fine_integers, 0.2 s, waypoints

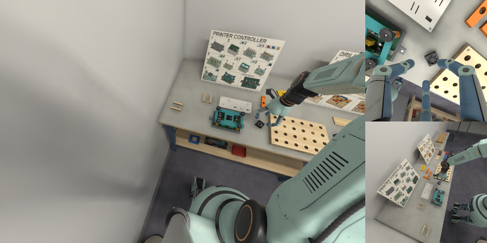R 458 -112 92, 0 2 -100, 7 -100 -2, 56, tips 0 -36 146, 31 18 147, -31 18 146. Base. Camera 32 227 669, 44 13 -89, 28 -96 0
45781,-11157,9194,-31237,-1078,27,5593,0,-3594,14632,3103,1786,14704,-3137,1798,14636,0,0,0

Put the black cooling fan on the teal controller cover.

46316,-12750,6409,-31342,-156,-34,5601,0,-3614,14673,3114,1787,14698,-3110,1794,14673,5,-2,0
